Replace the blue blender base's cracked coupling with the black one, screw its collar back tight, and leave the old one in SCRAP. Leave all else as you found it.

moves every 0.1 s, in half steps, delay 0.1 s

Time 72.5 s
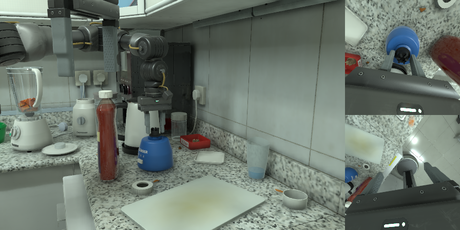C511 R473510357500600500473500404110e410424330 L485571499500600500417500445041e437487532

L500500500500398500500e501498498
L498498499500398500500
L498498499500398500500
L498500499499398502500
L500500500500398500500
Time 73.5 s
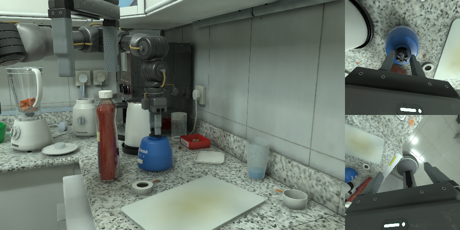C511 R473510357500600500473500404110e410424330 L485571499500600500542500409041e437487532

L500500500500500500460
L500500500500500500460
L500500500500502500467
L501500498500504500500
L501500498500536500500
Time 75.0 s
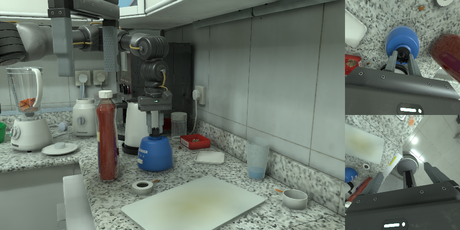C511 R473510357500600500473500404110e411424330 L485571499500600500401500483028e437486532

L501500498500612500500
L501500498498612499500e497494501
L501500498498610499500
L501500498500610500500
L501500498500610500500
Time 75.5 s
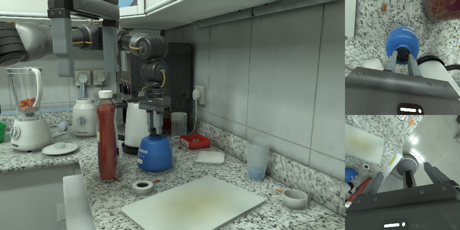C511 R473510357500600500473500404110e410424330 L485571499500600500425500566028e437485532

L501500498498612499500e501496498
L501500498498612499500
L501500498498610499500
L501500498498610499500e502496496
L501500498498610499500
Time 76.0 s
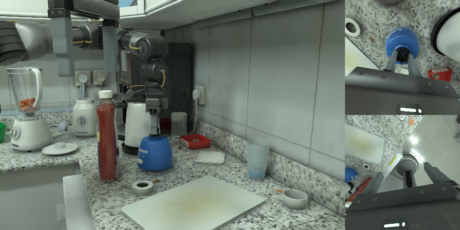C511 R473510358500600500473500404110e411424330 L485571499500600500524500597028e437484531

L502500496498610499500
L502500496498610499500e502494496
L502500496498612499500
L502500496498610499500
L502500496499610502500
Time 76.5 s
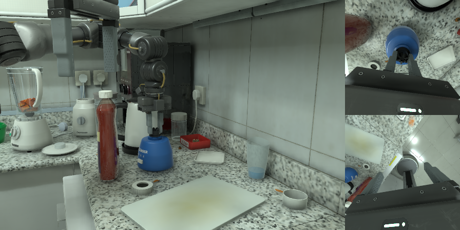C511 R473510358500600500473500404110e410424330 L485571499500600500591500542028e437483531

L502500496499610502500e500492500
L501500498497606501500
L501500498497576501500
L501500498500534500500
hold
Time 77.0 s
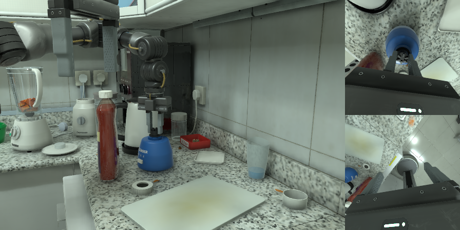C511 R473510357500600500473500404110e410424330 L485571499500600500593500462028e437482531

hold
L501500498500498500513
hold
hold
hold
L498500499500496500500
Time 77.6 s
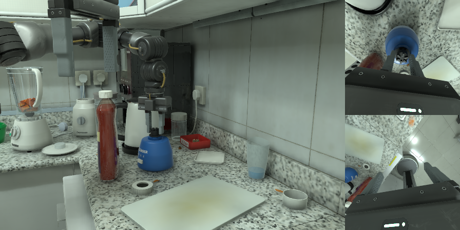C511 R473510357500600500473500404110e410424330 L485571499500600500592500461041e438482531

L498500499500464500500
L497500501499422502500
L500500500499396502500e500498500
L500500500500390500500
L501498498502390501500
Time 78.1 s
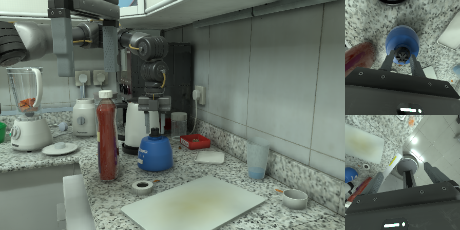C511 R473510357500600500473500404110e410424330 L485571499500600499600501506041e438483531

L498500499502390501500
L498500499500390500500
L497500501500390500500e495502504
L500498500500390500500
L500498500502390501500
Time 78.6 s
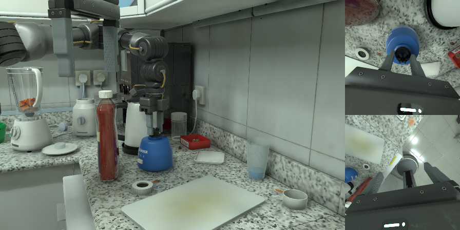C511 R473510357500600500473500404110e410424330 L485571499500600499541501591041e437484531

L500500500502388501500
L500500500500390500500e500504500
L500500500500390500500
L498500499500390500500
L498500499502390501500
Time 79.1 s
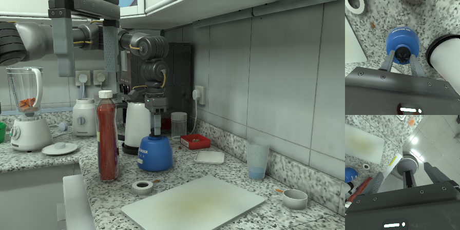C511 R473510357500600500473500404110e411424330 L485571499499600499446500584041e437485532

L500498500502390501500e500496500
L500500500500390500500
L501500498500390500500
L498500499502390501500
L500498500502390501500
